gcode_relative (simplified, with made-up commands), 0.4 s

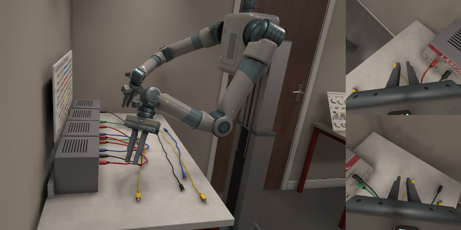R 590 -422 114, 22 -45 -87, -90 -43 0, 21. L 635 391 132, 28 41 -87, 83 -56 0, 21. Base. Camera 754 1286 598, -26 -92 -29, -96 24 11

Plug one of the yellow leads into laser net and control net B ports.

T1 G91 G1 X-29.5 Y-18.7 Z-21.7 A0.1 B0.0 C-16.2 S20.9
T2 G91 G1 X-18.9 Y31.0 Z-13.6 A-0.2 B-0.3 C14.1 S20.9
